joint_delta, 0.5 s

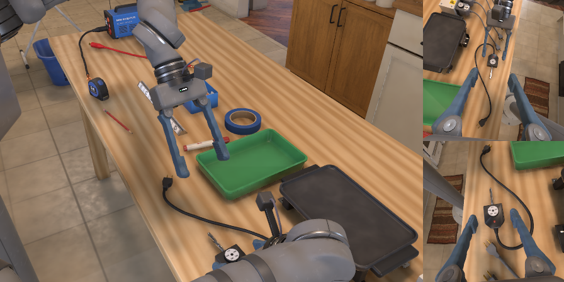R joints 64 19 -65 55 -116 112 -132, 568 -59 52, -38 52 -77, 80 59 0, 82. L joints 110 44 -115 127 -119 49 26, 489 48 205, 35 -47 -81, -80 -60 0, 76. Camera 530 -527 688, -3 80 -60, 100 4 0

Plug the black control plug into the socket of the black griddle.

R478488497484500471498500
